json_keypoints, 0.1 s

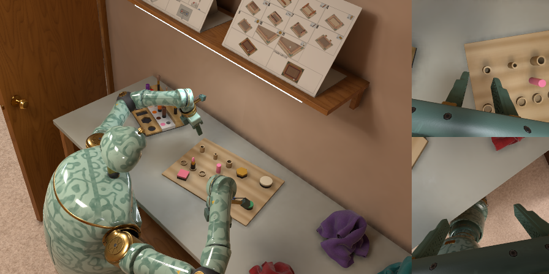R 418 -232 199, 0 0 -100, 0 -100 0, 110. L 544 349 134, 34 7 -94, 19 -98 0, 39. Base. Camera 25 -1054 1413, 28 70 -66, 94 -33 5
{"right": {"points": [417.7, -231.9, 318.6, 417.5, -167.0, 198.6, 417.6, -297.0, 198.6]}, "left": {"points": [503.0, 340.5, 246.2, 549.6, 320.0, 133.6, 538.1, 377.8, 133.7]}, "base": [0.0, 0.0, 0.000]}

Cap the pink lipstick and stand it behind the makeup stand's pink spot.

{"right": {"points": [417.9, -232.0, 318.5, 417.6, -167.0, 198.6, 417.7, -297.0, 198.5]}, "left": {"points": [518.3, 289.8, 232.6, 564.2, 267.3, 120.1, 554.8, 325.5, 120.1]}, "base": [0.1, -0.2, 0.000]}
